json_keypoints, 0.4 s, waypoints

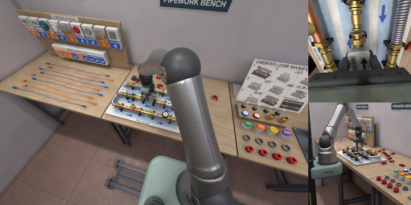R 478 343 89, 0 -6 -100, 100 -1 0, 42. Base. Camera 3 170 709, 57 16 -81, 27 -96 0
{"arm": {"points": [477.1, 350.2, 208.4, 446.6, 343.2, 88.5, 508.4, 342.9, 88.7]}, "base": [0.0, 0.0, 0.000]}

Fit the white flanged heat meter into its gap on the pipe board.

{"arm": {"points": [476.4, 352.6, 203.2, 451.0, 345.7, 83.3, 502.7, 345.4, 83.5]}}
